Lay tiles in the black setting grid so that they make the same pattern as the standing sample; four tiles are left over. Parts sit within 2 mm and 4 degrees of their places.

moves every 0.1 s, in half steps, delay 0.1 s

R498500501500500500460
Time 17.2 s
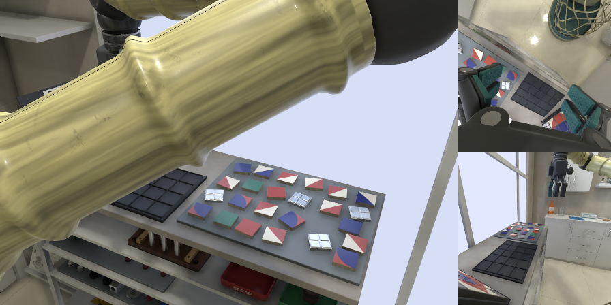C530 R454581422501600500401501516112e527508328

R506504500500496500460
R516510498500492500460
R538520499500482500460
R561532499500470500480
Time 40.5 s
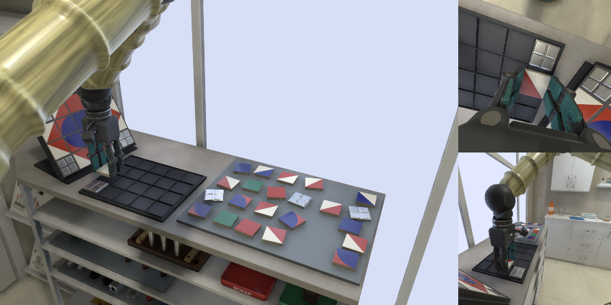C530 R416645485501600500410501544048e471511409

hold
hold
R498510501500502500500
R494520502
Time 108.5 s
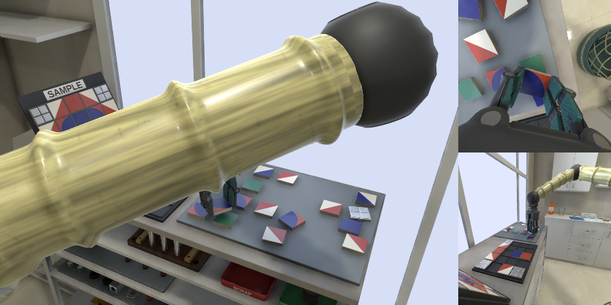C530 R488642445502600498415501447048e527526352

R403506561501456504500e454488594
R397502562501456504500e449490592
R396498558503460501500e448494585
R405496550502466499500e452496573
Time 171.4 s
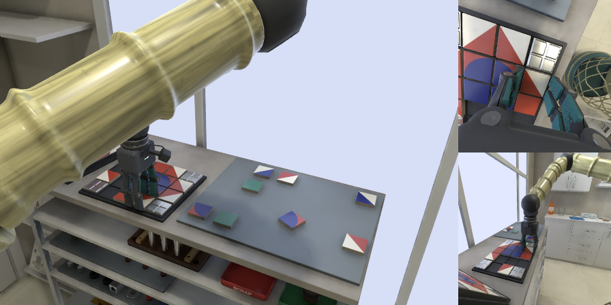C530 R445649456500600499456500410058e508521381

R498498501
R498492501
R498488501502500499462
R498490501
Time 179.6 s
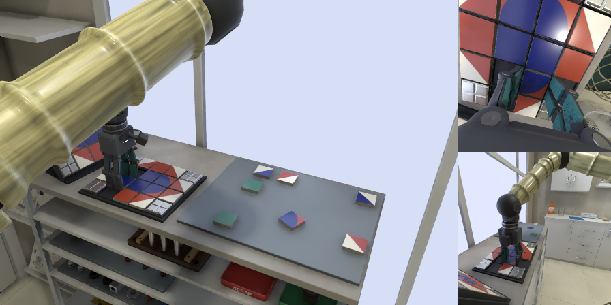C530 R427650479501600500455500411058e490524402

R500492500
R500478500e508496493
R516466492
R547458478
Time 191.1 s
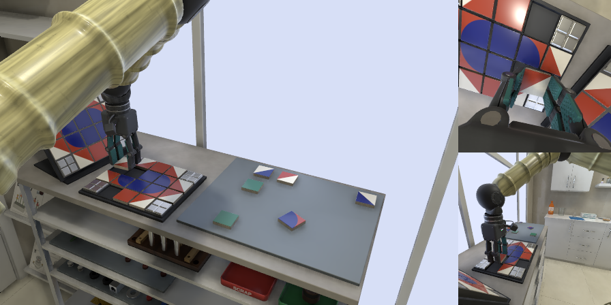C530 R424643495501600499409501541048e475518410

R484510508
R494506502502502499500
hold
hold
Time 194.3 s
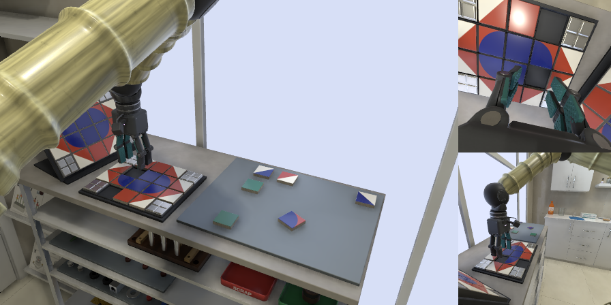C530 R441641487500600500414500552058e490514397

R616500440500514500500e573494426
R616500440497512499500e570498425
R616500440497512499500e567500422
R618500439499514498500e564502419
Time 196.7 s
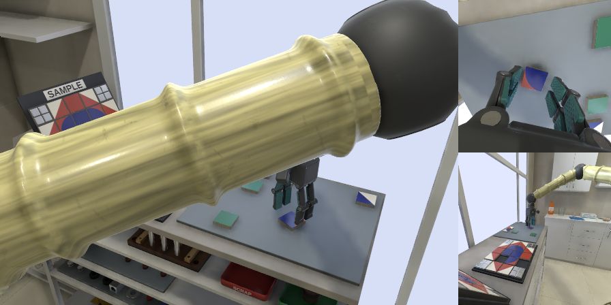C530 R539644437501600500439500579058e533526332

hold
hold
hold
R499512498
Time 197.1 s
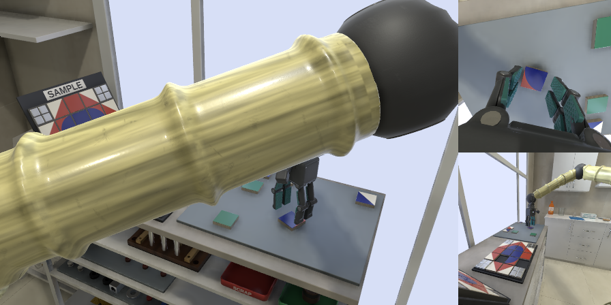C530 R538643437501600500439500579058e533525332

R499526498498500501500
R500526500
R498520501
R497510499
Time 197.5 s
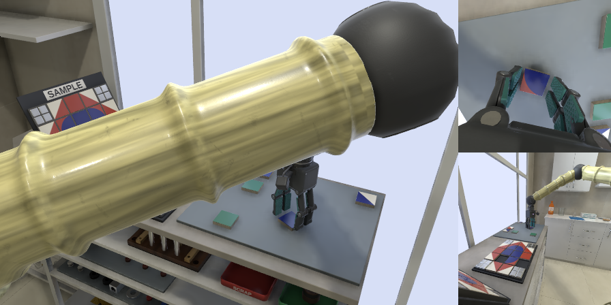C530 R539649437500600499439501579058e533527335

hold
hold
R498498501500500500485
hold
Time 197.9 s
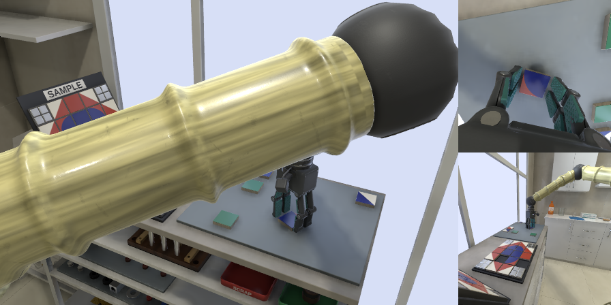C530 R539649437500600499439501579053e533527335

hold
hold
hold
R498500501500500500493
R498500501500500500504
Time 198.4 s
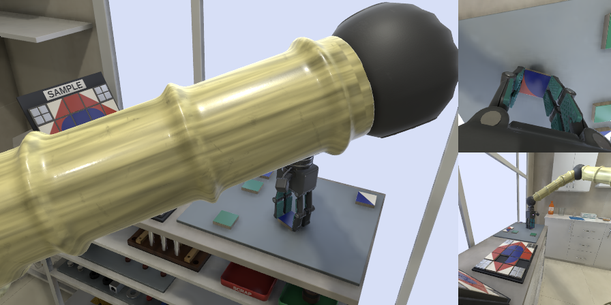C530 R539649437500600499439501579048e533527336

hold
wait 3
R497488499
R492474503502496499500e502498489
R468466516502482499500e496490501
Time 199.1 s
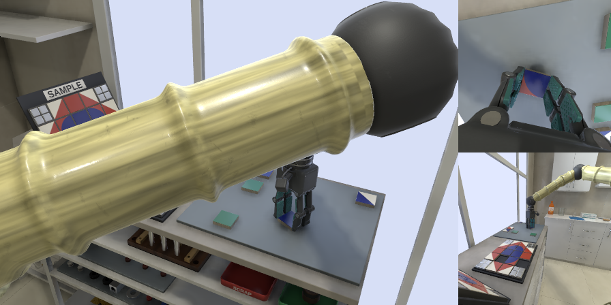C530 R538648437500600499439501579048e533526334

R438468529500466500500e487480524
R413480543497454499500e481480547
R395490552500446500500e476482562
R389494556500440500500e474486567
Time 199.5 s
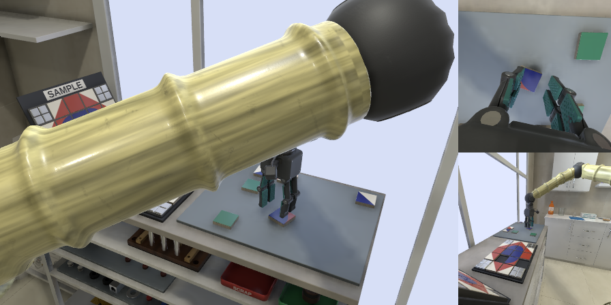C530 R524643445501600499419501559047e529522344

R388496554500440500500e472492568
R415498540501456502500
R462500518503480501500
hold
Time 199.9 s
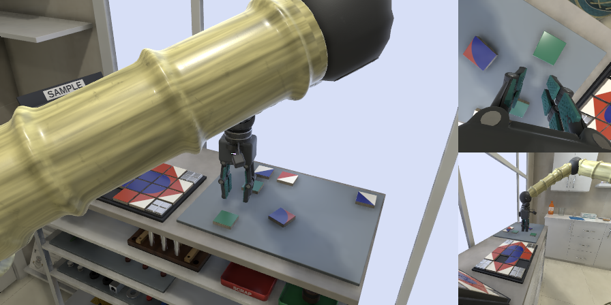C530 R503642455501600499403502525042e524520355

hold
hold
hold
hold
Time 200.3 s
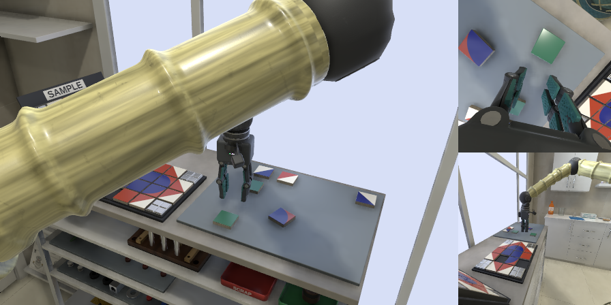C530 R504643455501600500403501525042e524520355

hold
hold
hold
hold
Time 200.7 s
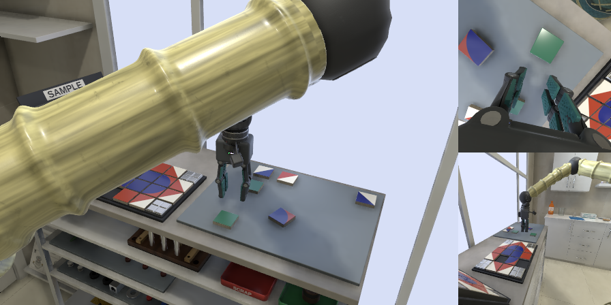C530 R504642455501600500403501525042e524520354

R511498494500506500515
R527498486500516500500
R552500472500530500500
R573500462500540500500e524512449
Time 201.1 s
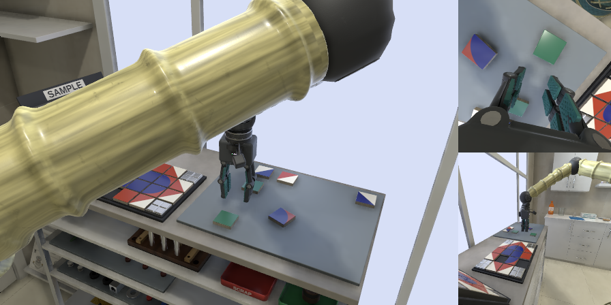C530 R508642452501600500406501533057e526520350

R583500459500544500500e526516443
R581500459500546500500e522514449
R568502466499540498500e515510460
R552502474499530498500
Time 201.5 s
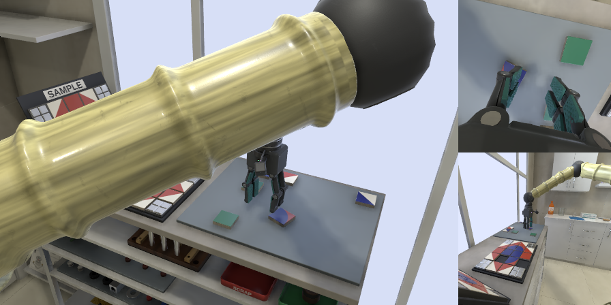C530 R526643444500600500422500562057e531524339

R534502483500518500500
R518502491500510500500
R507502495
R500500500499502498500
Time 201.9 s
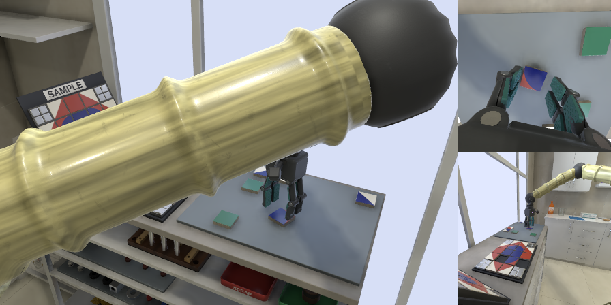C530 R533643440500600500430500572057e532525336

hold
R497498499
R499500498
R499512498
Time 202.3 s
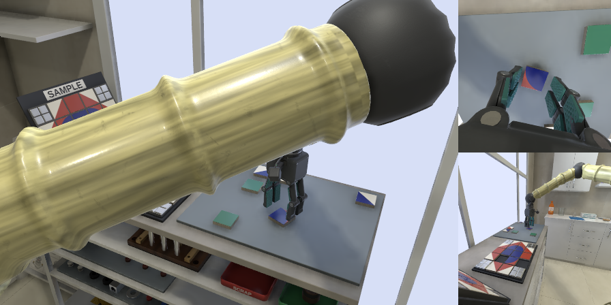C530 R533643440501600500431501572057e532524336

R500526500498500501500
R500526500
R500520500
hold
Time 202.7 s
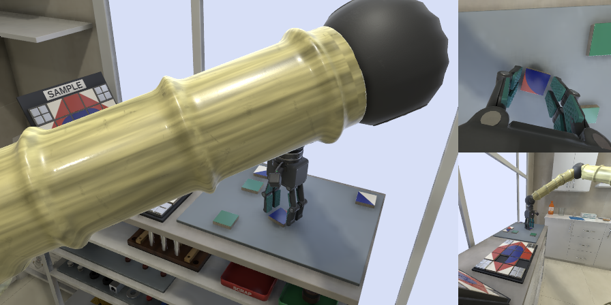C530 R533649440500600499431501572057e532526339

hold
R498498501500500500486
hold
hold
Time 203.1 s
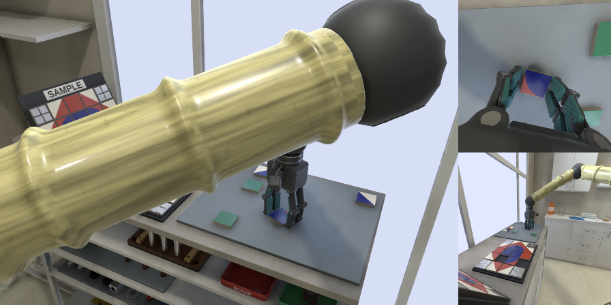C530 R533649440500600499431501572053e532526339

hold
hold
R498500501500500500493
R498500501500500500504
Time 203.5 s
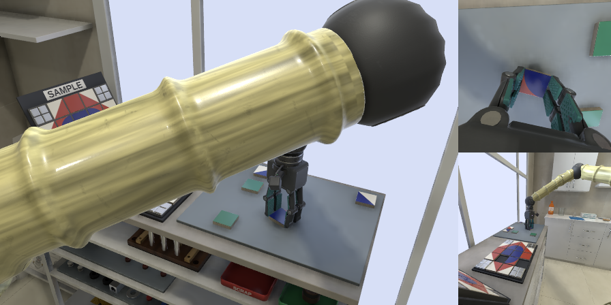C530 R534649440500600499431501572048e532526339

hold
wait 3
R498486501e503500490
R491472503500498500500e500492489
R463466516500482500500e493484505
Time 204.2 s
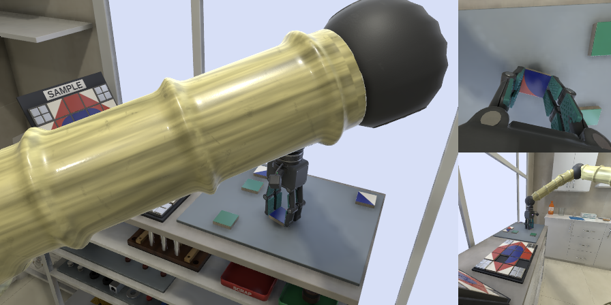C530 R533647441500600499430501572048e532525338

R431470532499462498500e485480529
R403480549499448498500e477480553
R387490557500440500500e473484565
R380494557501438502500e469490571
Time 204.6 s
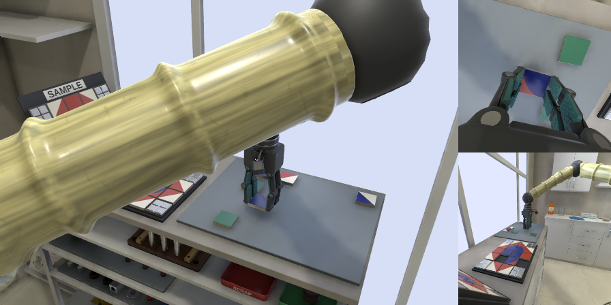C530 R514643450501600499409502542048e527521349

R382496556503438501500e467492572
R386498555503438501500e465496573
R389500556501438502500e461498574
R389502558501438502500e458502575
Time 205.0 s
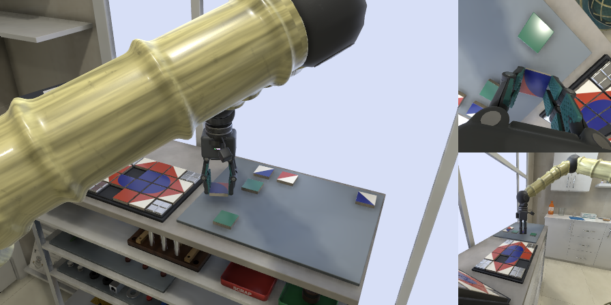C530 R489642463501600499400501496048e518519366

R386498559501438502500e454504577
R383496558501438502500e451506576
R384498556502438499500e447508575
R389498556502438499500e444510574
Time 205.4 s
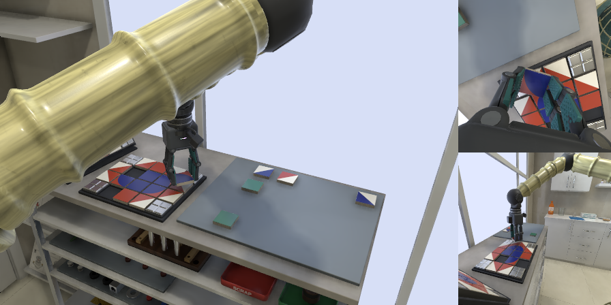C530 R463642475501600499413501450048e507520383

R390498555501440502500e443512570
R399500550501446502500e447518564
R412502543502454499500e452516554
R430502536503462501500
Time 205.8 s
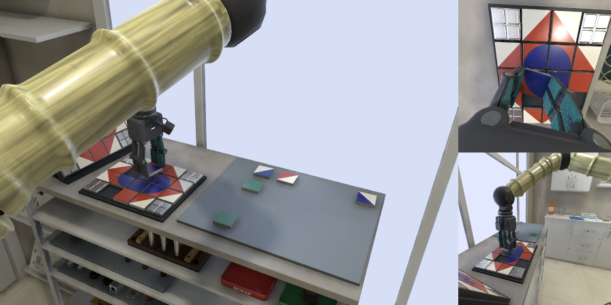C530 R441643486501600499441500419048e494523398

R447504528501470502500
R468508516500482500500
R484510508500490500500
R494506502
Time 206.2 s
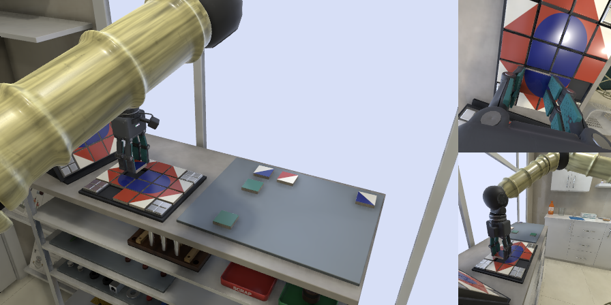C530 R433645491501600499455500411048e489526403

hold
hold
hold
R498506501
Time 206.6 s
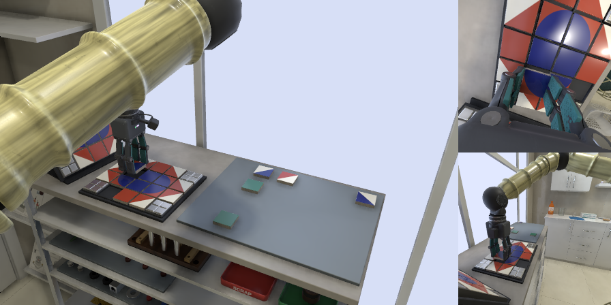C530 R433645491501600499455500411048e489526403

R500514500502500499500
R500516500
R500512500
R499508498
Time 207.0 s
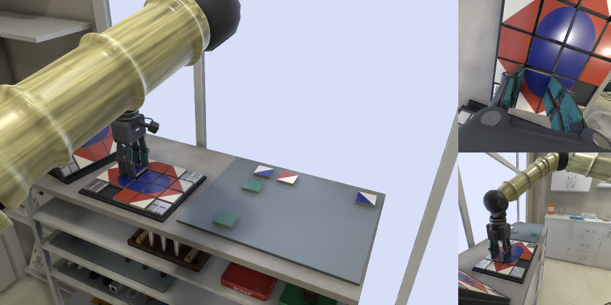C530 R433648491501600500455501411048e488527404

R499506498
hold
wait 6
R500502500500500500510
hold
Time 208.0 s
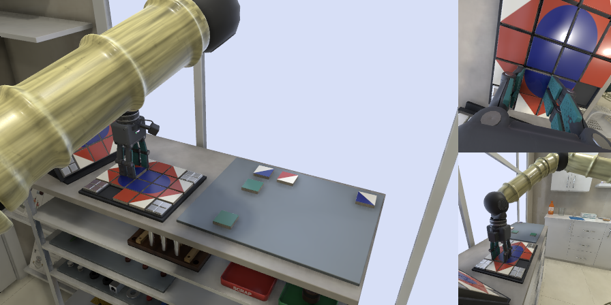C530 R433649491501600500455500411048e488527404

hold
hold
R497496499
R497490499e507502495
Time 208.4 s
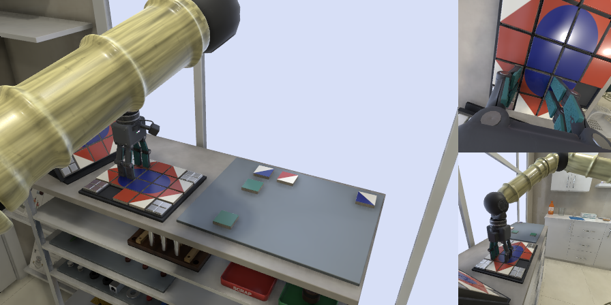C530 R433649491501600500455500411058e488527404

R500488500498498501462e507502495
hold
R500498500
hold
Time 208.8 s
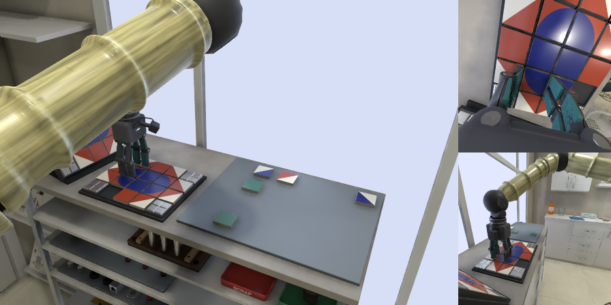C530 R433647491500600499456499410029e489527404

hold
hold
R498504501
R498510501
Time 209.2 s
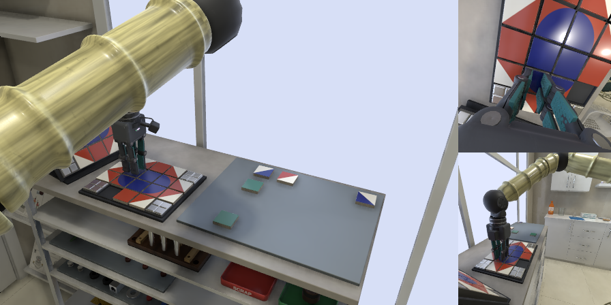C530 R433648491500600499456499410020e489528404

R500512500
R500506500
hold
hold
R500492500
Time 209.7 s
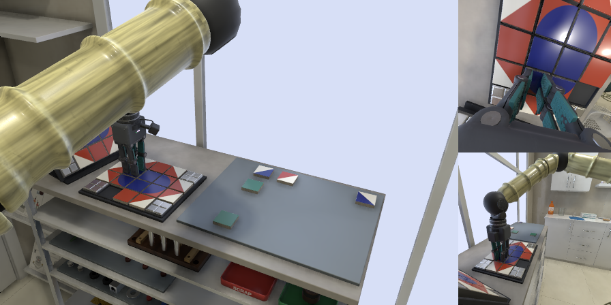C530 R433649491500600499456500410019e489528404

R506478500500500500538
R535466496
R567466492e541490461
R598476494500502500500e555502452
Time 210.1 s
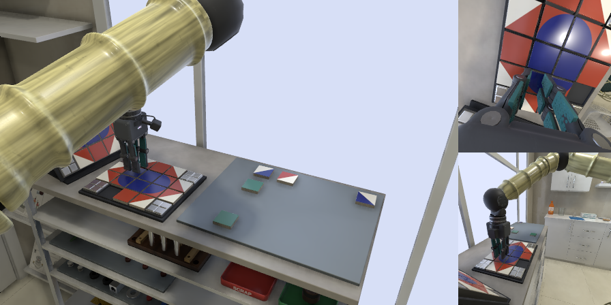C530 R438644490501600500456500410043e494525399

R617490493e557510451
R625498492e556514449
R624498490e552516451
R624498488e547516453
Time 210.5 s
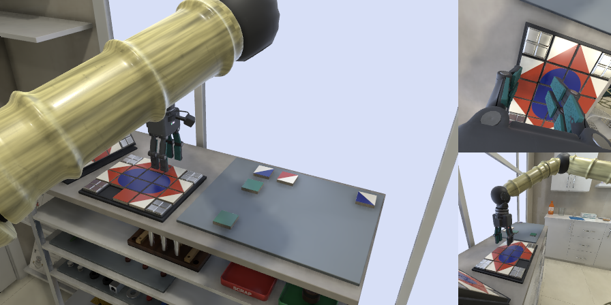C530 R464642489500600499455500411057e506528388

R624500490e541514455
R625500492e538518458
R623498493e535520462
R622500491501502497500e532522465
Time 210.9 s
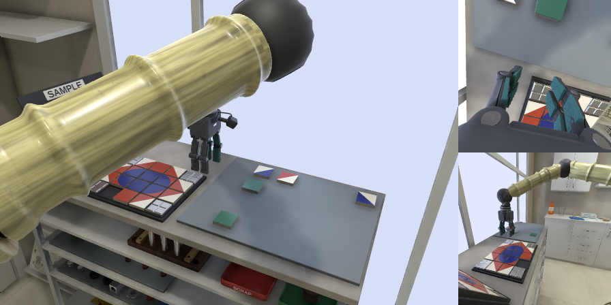C530 R492641487500600499455499411057e515532379

R622500491e527520469
R622498491e523520475
R619498492e518522480
R608500492e514522486
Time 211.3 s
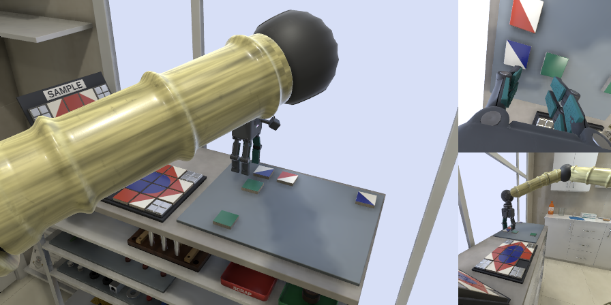C530 R519642485500600499454500411057e520537373

R592500494e510520492
R573502494
R554504497
R533508496
